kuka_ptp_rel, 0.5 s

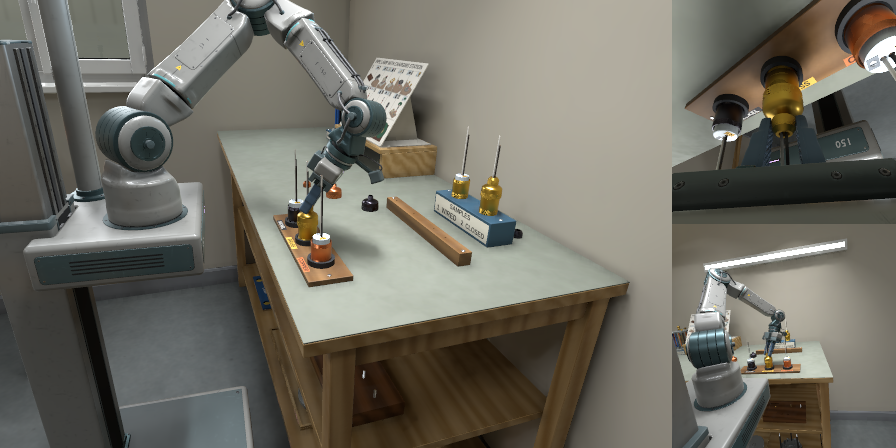R joints -31 46 -60 116 38 79 -24, 394 -55 99, -44 25 -86, -49 -87 -1, 24. Torso joints 551. Base. Camera 216 -931 432, 25 89 -39, 97 -26 2

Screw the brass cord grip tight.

PTP_REL {A1 -8.04, A2 -2.96, A3 3.14, A4 -0.74, A5 -16.53, A6 -8.96, A7 -20.37}
GRIP(39.1)
